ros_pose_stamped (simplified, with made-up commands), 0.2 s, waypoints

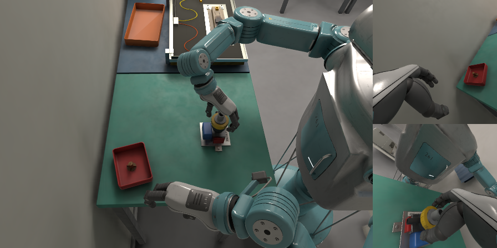R 465 -42 89, 0 0 -100, -83 56 0, 65, tips 15 7 125, 24 87 126, 7 86 126. L 594 278 228, 34 -3 -94, -91 25 -34, 60, tips 15 -9 124, 24 -84 125, 6 -84 125. Base. Camera 572 425 767, 0 -55 -84, -100 -4 3
right_pose: {position: {x: 0.4650, y: -0.0415, z: 0.0892}, orientation: {x: 0.470, y: -0.883, z: 0.001, w: 0.000}}
right_gripper: {position: 0.0647}
right_thumb: {thumb_x: 0.0150, thumb_y: 0.0068, thumb_z: 0.1248}
right_index: {index_x: 0.0241, index_y: 0.0867, index_z: 0.1256}
right_middle: {middle_x: 0.0065, middle_y: 0.0862, middle_z: 0.1257}
left_pose: {position: {x: 0.5943, y: 0.2783, z: 0.2285}, orientation: {x: -0.599, y: 0.782, z: -0.117, w: 0.128}}
left_gripper: {position: 0.0596}
left_thumb: {thumb_x: 0.0148, thumb_y: -0.0092, thumb_z: 0.1243}
left_index: {index_x: 0.0240, index_y: -0.0839, index_z: 0.1253}
left_middle: {middle_x: 0.0064, middle_y: -0.0839, middle_z: 0.1250}
base: {forward: 0.0000, left: 0.0000, turn_left: 0.000}

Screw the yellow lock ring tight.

right_pose: {position: {x: 0.4653, y: -0.0417, z: 0.0892}, orientation: {x: 0.469, y: -0.883, z: 0.002, w: 0.000}}
right_gripper: {position: 0.0593}
right_thumb: {thumb_x: 0.0150, thumb_y: 0.0098, thumb_z: 0.1248}
right_index: {index_x: 0.0241, index_y: 0.0827, index_z: 0.1256}
right_middle: {middle_x: 0.0065, middle_y: 0.0812, middle_z: 0.1257}
left_pose: {position: {x: 0.5943, y: 0.2783, z: 0.2284}, orientation: {x: -0.599, y: 0.782, z: -0.117, w: 0.128}}
left_thumb: {thumb_x: 0.0148, thumb_y: -0.0091, thumb_z: 0.1243}
left_index: {index_x: 0.0239, index_y: -0.0840, index_z: 0.1253}
left_middle: {middle_x: 0.0063, middle_y: -0.0833, middle_z: 0.1250}
